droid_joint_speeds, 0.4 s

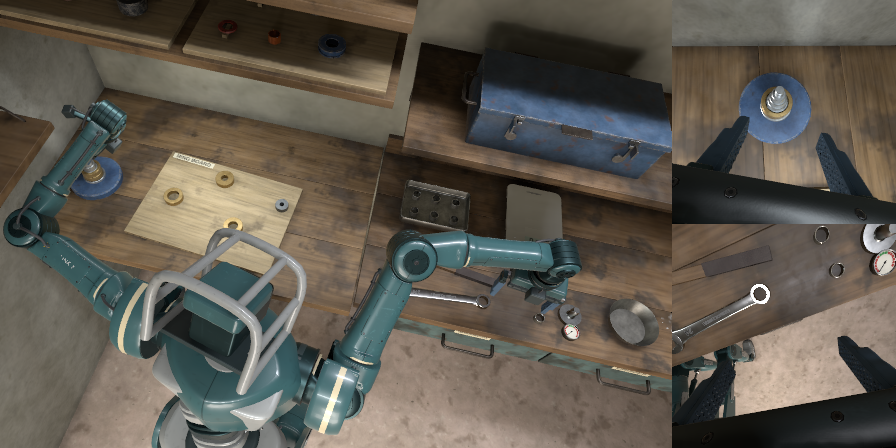R joints 132 3 105 76 46 87 108, 390 -545 1073, 0 0 -100, 0 -100 0, 110. L joints 121 79 -100 93 64 -112 -95, 405 584 1046, 5 50 -86, 99 -13 -2, 72. Torso joints 305. Base. Camera -185 -211 2096, 50 11 -86, 34 -94 8

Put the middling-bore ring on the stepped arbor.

[0.00, 0.00, 0.00, 0.00, 0.00, 0.00, 0.00, 0.00, -0.27, -0.05, 0.02, 0.63, 0.18, 0.13, 0.48, 0.34, 0.000, 0.000, 0.000, 0.000]
